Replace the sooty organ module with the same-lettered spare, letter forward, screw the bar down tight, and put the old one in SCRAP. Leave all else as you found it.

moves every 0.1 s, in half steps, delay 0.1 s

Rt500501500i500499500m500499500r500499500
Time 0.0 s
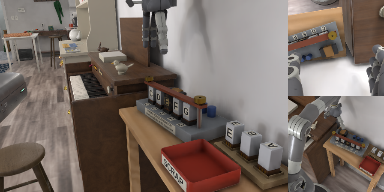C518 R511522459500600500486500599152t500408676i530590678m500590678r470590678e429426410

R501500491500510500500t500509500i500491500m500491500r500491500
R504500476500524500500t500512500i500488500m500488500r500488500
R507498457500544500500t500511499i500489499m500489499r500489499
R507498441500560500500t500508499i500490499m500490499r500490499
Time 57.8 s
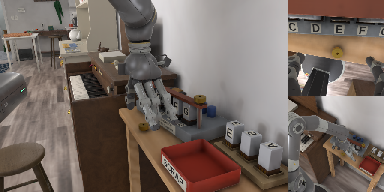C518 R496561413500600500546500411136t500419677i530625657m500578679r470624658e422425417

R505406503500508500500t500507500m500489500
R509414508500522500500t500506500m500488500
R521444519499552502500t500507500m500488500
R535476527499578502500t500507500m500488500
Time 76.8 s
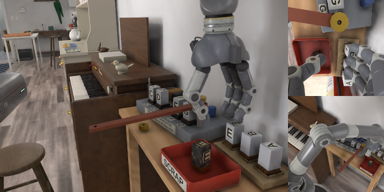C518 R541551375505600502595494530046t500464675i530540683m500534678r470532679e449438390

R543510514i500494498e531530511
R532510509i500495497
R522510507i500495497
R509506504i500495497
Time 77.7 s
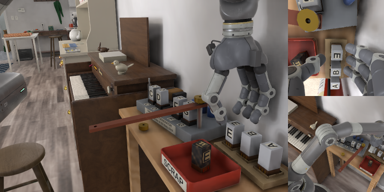C518 R551554378506600502595494530046t500464675i530529678m500534678r470530678e457447392

R501536498
R501530498
R500518500
hold
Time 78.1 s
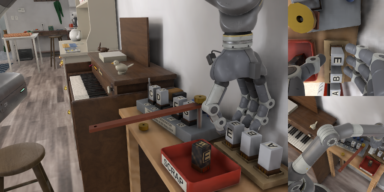C518 R551561378505600502595494530046t500464675i530529678m500534678r470530678e459449392

hold
hold
Rt500515502m500492502
hold
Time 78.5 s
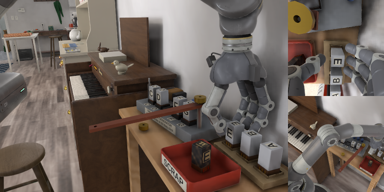C518 R551561378506600502595494530044t500466676i530529678m500533679r470530678e459449392

Rt500516501m500491501
Rt500515499m500488500
Rt500514498m500488499
Rt500520495m500487498
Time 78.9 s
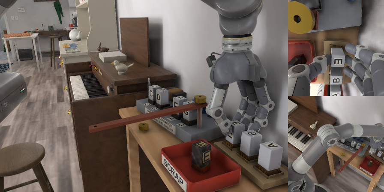C518 R551561378506600502595494530025t500480678i530529678m500528682r470530678e459449392

Rt500523493m500485497
Rt500525491
Rt500525489
Rt500523488
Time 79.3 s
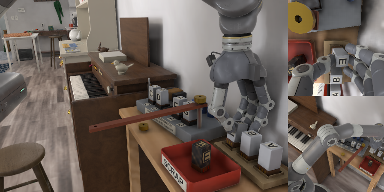C518 R551560378506600502595494530023t500490676i530529678m500537684r470530678e459449392

Rt500518489
hold
Rt500486501m500499498
Rt500485500m500481497
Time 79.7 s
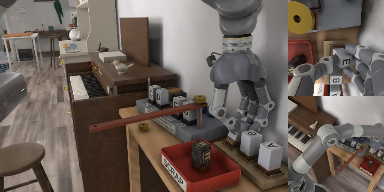C518 R551561378506600502595494530024t500493673i530529678m500540684r470530678e459449392

Rt500486499
Rt500485499
Rt500484500m500490498
Rt500488501m500491497
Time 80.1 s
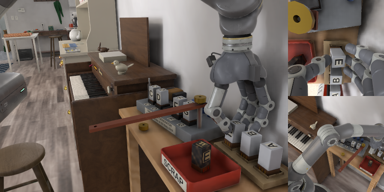C518 R551561378506600502595494530028t500473673i530529678m500525682r470530678e459449392

Rt500498502m500492497
Rt500508502m500494498
Rt500514501m500494498
Rt500516500m500492497
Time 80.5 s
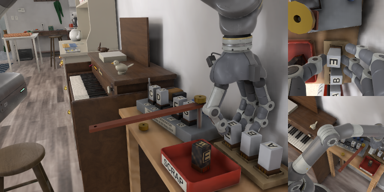C518 R551561378506600502595494530026t500472676i530529678m500521680r470530678e459449392

Rt500517499m500489496
Rt500520497m500486496
Rt500522494m500485495
R500500500t500521491
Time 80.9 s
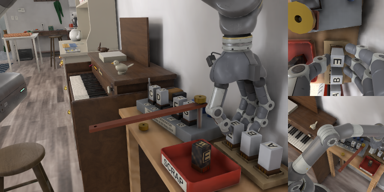C518 R551561378506600502595494530024t500480677i530529678m500527682r470530678e459449392

R502490501t500518490m500482494
R502474501
R496448500
R489426498
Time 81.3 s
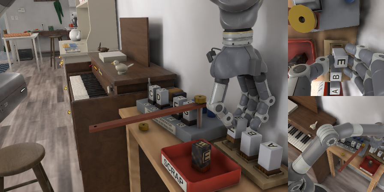C518 R551555378506600502595494530023t500486674i530529678m500532682r470530678e457446392

R487410499
R483406504
R470420528501498503500
R455442554501494503500
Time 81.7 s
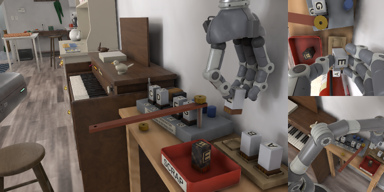C518 R547537379506600502595494530023t500486673i530529678m500532682r470530678e451440392

R448472576498492503500
R447492585498490503500
R445500588500490504500
R446500587500490504500
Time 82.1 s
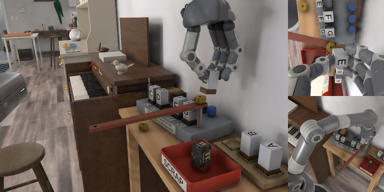C518 R534532398504600501593496537023t500486673i530529678m500532682r470530678e438430399

R446500587500490504500
R445502588500490504500
R447508585499490502500
R452518574499492502500
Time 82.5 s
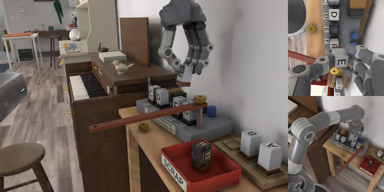C518 R522533417502600501590498544023t500486673i530529678m500532682r470530678e430426404

R469542549501494503500
R488562523
R497564505
R498550499
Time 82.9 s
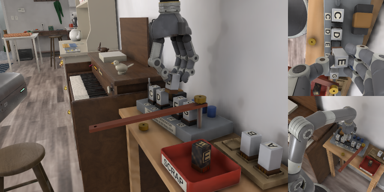C518 R518544424501600500588499547023t500486673i530529678m500532682r470530678e432427407

R498526499
R500506500500500500500
hold
hold
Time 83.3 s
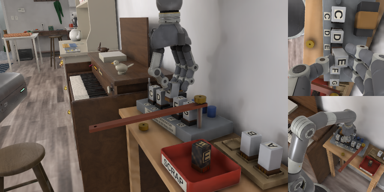C518 R518548424501600501588499547023t500486673i530529678m500532682r470530678e434428407

R493508496504502491500
R488518492508506484500
R484520492509506482500
R488518492509504482500
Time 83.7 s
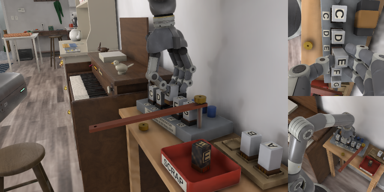C518 R516551423510599505589489544023t500486673i530529678m500532682r470530678e429426405

R493510496
hold
hold
Rt500490503i500513500r500512500
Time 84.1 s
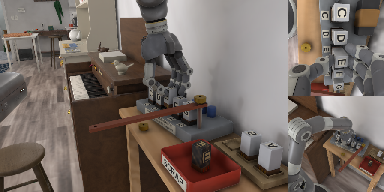C518 R515552422515599507589483543023t500486673i530529678m500532682r470531678e427424404

Rt500484504i500514501r500516501
Rt500480504i500515501m500479494r500516501
Rt500487502i500514500m500486496r500515500
Rt500500499i500511499m500490496r500508499
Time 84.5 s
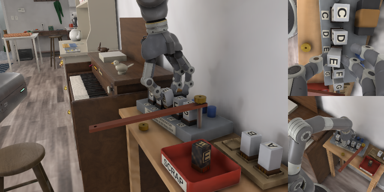C518 R515552422515599507589484543028t500466678i530545679m500517679r470548679e427424404

Rt500515497m500491497r500503499
Rt500528492m500491496
hold
Rt500514497m500487495
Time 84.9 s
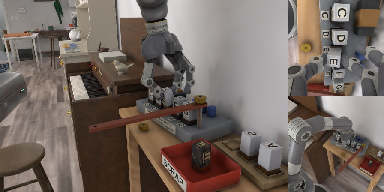C518 R515552422515599507589484543024t500476676i530552678m500523680r470551678e427424404

Rt500515496
Rt500516496m500482494
Rt500518494m500483494
Rt500519493m500483494
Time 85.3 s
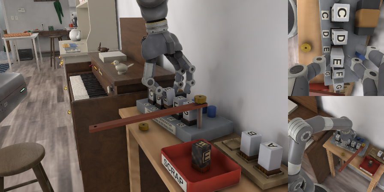C518 R515552422515599507589484543024t500479676i530552678m500526681r470551678e427424404

R505502503496498507500t500518492m500482494
R510504507492494516500
R510508507493494515500
R506512502496496509500
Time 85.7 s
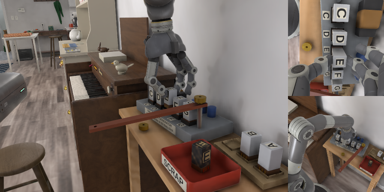C518 R517553423507600504589492546023t500483674i530552678m500530681r470551678e431426405

R502512501497498505500
R502512501498500503500
hold
hold
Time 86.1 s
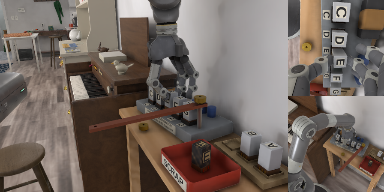C518 R517555423504600502588496547023t500484674i530552678m500530681r470551678e435429407

hold
R503500502498500503500t500497502i500560488m500487496r500561488
R508498503496500507500t500500501i500567484m500482494r500568484
R508498503t500504499i500547488m500478492r500549488
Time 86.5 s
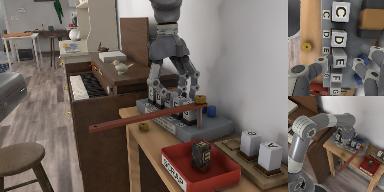C518 R518555424501600500588499547025t500480675i530598674m500528681r470597674e437430408

R504500500499500502500t500507497i500506498m500481493r500508498
Ri500493504m500483494r500492505
Rt500509497i500492505m500482494r500492505
R502498501t500513496i500492504m500479493r500492504
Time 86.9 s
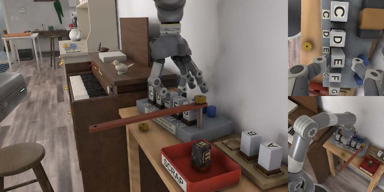C518 R518555424500600500588500547024t500479675i530605671m500526680r470605671e437431408

Rt500515495i500492504m500477492r500492504
Rt500514495i500494503r500493504
Rt500513496i500495502r500495503
Rt500516494i500498501m500473490r500498501
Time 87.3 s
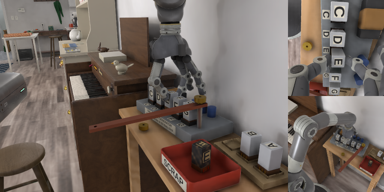C518 R518555424500600500588500547023t500480675i530597675m500527680r470597676e437431408

R498500499t500525488i500501500m500460481r500501499
R497500498t500531484i500501500m500452474r500501499
R497506498i500499500m500451474r500500499
R497512498i500497501r500498501
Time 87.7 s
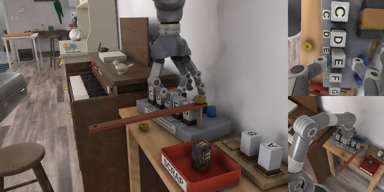C518 R518555424500600500588500547022t500481674i530597675m500527680r470597675e437431408

R498516499
R498518499
hold
hold
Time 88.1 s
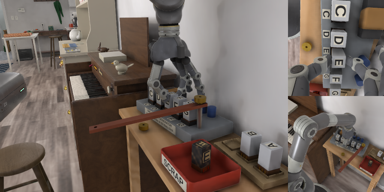C518 R518556423501600500588499547022t500482674i530595676m500527680r470595676e437431408

hold
R500512500t500515494m500473490
R500508500t500499500m500499500
R500506500t500499500m500501500
R500502500t500498500m500502500
R502500501t500497500m500503500
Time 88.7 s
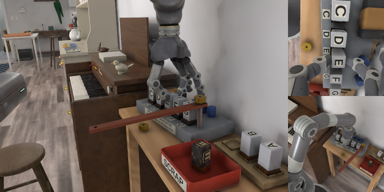C518 R518556423501600500588499547027t500479674i530595676m500529680r470595676e437431408

R502498501t500491500i500508496m500506499r500509496
R500494500t500479501i500516491m500512499r500517491
R500488500t500480501i500517490m500508499r500517490
R498468499t500487501i500516490r500516490
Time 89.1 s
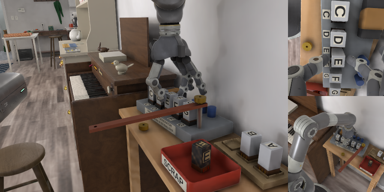C518 R518555424500600500588500547046t500468675i530605671m500537679r470606671e437431408

R495448497500504500500t500495500i500513491m500500499r500513490
R485438483500520500500t500499500i500510492r500511491
R478442467499542502500i500508494r500507494
R471466453501564503500
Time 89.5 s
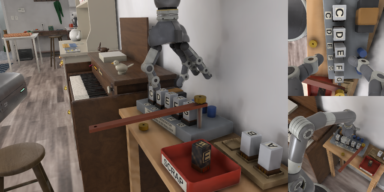C518 R515543420501600500595500532056t500459676i530622659m500538678r470622659e429426406

R468492443502578501500r500502498
R465504439500584500500
R464504441500584500500
R464504441499584502500
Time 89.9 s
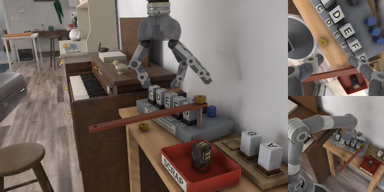C518 R507542407501600500595499470056t500459676i530625657m500538678r470624657e422422403

R465504439499584502500
R467504441500584500500
R465504439500584500500
R467510441499584502500
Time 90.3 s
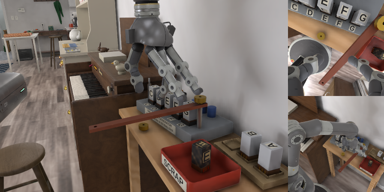C518 R500543393501600500557500418056t500459676i530625657m500538678r470624657e417420401

R470518447499576502500e493498503
R481532466500548500500
R490542486500520500500
R498530496
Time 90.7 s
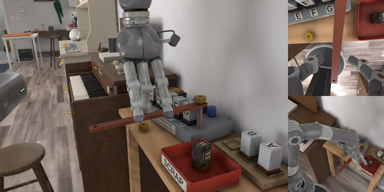C518 R495548386500600501522501402056t500459676i530625657m500538678r470624657e417420401

R500510500
R500500500498500499500
hold
R500500500
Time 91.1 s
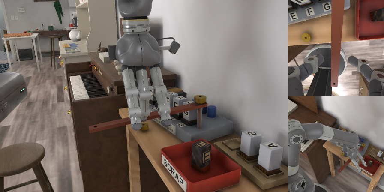C518 R495551386500600500520500402056t500459676i530625657m500538678r470624657e419421402

R500500500t500504500m500496500
R500512500t500511500m500488500
R500526500t500512500m500488500
R500532500t500511500m500488500
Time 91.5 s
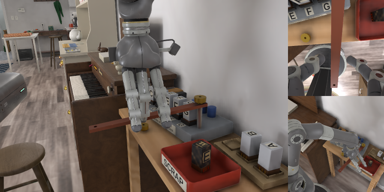C518 R495554386500600500520500402040t500467676i530625657m500530678r470624657e421421403

R500526500t500511500m500488500
R498516499t500511500m500494500
Rt500504500m500494500
Rm500496500
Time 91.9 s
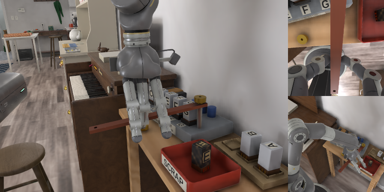C518 R495557385500600500520500402021t500477676i530625657m500521679r470624657e423423403

Rt500502499i500499501m500492497r500499502
Rt500507497i500495504m500486494r500495504
R501498503500502500500t500512496i500493506m500483493r500493506
R499490513500510500500i500493506r500492506
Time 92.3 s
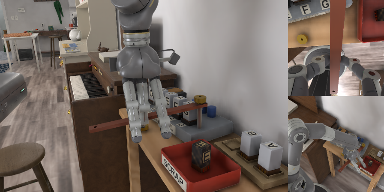C518 R495557386500600500520500402018t500476675i530620661m500518677r470620660e423423403

R496480528500520500500i500492506r500492506
R496472540500528500500i500492506r500492506
R498470551500536500500i500492506r500492505
R503472559500542500500i500492505r500492505
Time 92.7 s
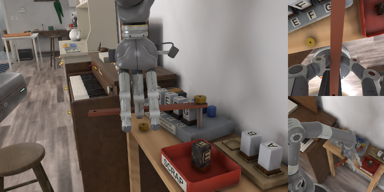C518 R494552394500600500499500400018t500477675i530612667m500518677r470611667e418421406

R508478565500546500500i500493505r500492505
R517484566500548500500i500496502r500492505
R523488565500548500500i500496502r500492505
R528494563500550500500i500501499r500491504
